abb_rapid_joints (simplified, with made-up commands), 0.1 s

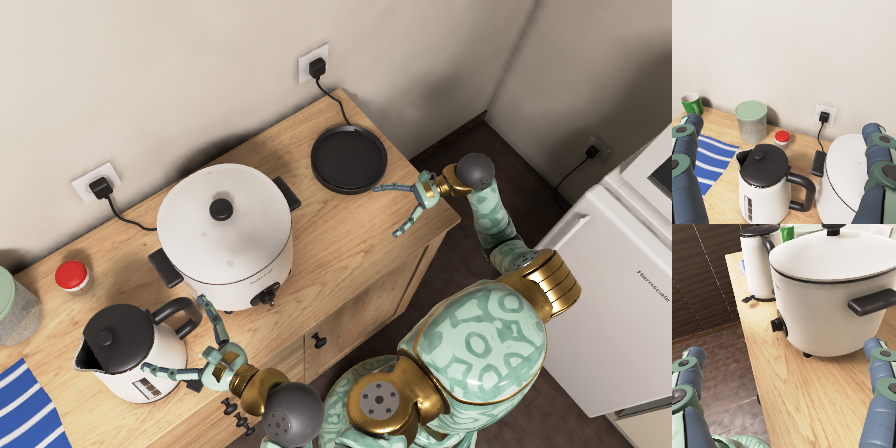R joints 26 25 6 140 90 -85 77, 318 -71 236, 28 92 -28, 95 -31 -5, 83, tips 0 -49 96, 0 49 97. L joints 76 115 -7 134 -97 75 -39, 261 341 477, 93 32 -18, 32 -95 -1, 83, tips 0 50 96, 0 -49 97. Torso joints 324. Camera 28 321 1145, 32 -30 -90, -61 -79 5
T_ROB_R: MoveAbsJ [25.5,25.1,6.4,140.1,89.6,-84.9,77.5], v10, fine, tool0;
T_ROB_R: g_MoveTo 83.2;
T_ROB_R: Set_thumb [0.0,-49.5,96.5];
T_ROB_R: Set_index [0.0,49.0,96.9];
T_ROB_L: MoveAbsJ [75.9,115.0,-6.7,134.1,-96.7,74.7,-39.2], v10, fine, tool0;
T_ROB_L: g_MoveTo 83.2;
T_ROB_L: Set_thumb [0.0,49.7,96.4];
T_ROB_L: Set_index [0.0,-49.4,96.7];
Set_torso [324.0];

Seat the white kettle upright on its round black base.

T_ROB_R: MoveAbsJ [25.6,25.1,6.4,140.1,89.6,-85.0,77.6], v10, fine, tool0;
T_ROB_L: MoveAbsJ [75.6,115.0,-6.4,134.0,-96.6,74.8,-39.1], v20, fine, tool0;
